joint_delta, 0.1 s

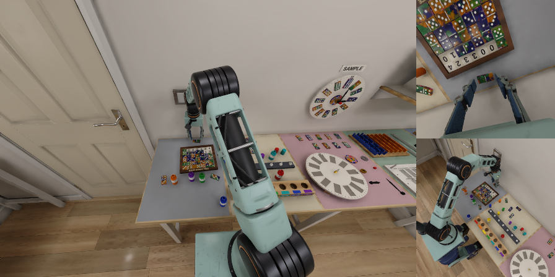R joints -21 48 -7 79 5 49 19, 619 173 897, 9 0 -100, 9 100 1, 55. Torso joints 361. Base. Head -3 45. Camera 1 131 1499, 71 -4 -71, -5 -100 0

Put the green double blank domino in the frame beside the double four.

R500502500501500497500500
